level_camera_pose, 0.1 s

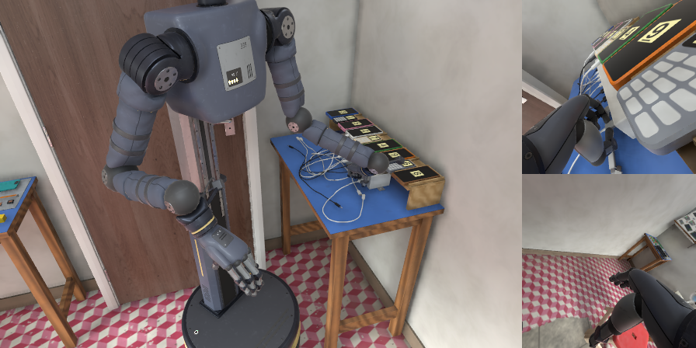R -89 621 548, 0 100 0, 88 0 -48, 96, tips 15 -12 123, 21 106 124, 4 106 125, -13 107 122, -28 104 102. L 352 810 1160, -2 98 17, 23 17 -96, 1, tips 18 -36 106, 19 -59 108, 6 -45 63, -10 -43 56, -22 -41 51. Base. Camera 830, -3 54 84, 100 5 0
R478655387500600500588500452096t500500500i500500500m500500500r500500500l500500500 L588702540498598517523517404001t500500500i500500500m500500500r500500500l500500500 B500500500

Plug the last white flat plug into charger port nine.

L589702540498598517527517405000t502487493i503516489r500501500l501501501
